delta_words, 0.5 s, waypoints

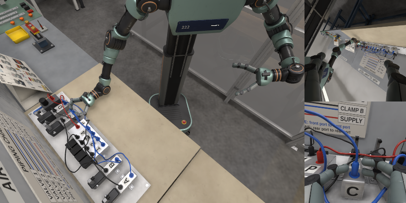R -455 885 446, -68 2 -74, -73 -17 67, 24, tips 0 -21 130, 12 20 131, -12 20 131. L 441 651 521, -93 35 12, 2 36 -93, 126, tips 0 75 145, 12 -74 147, -12 -74 147. Base. Camera 1780, 2 86 51, 100 -2 0

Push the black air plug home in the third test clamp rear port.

R right 80 up 46 away 77 tipaway 0 close 1t500500500i500500500m500501500 L away 1 B500500500
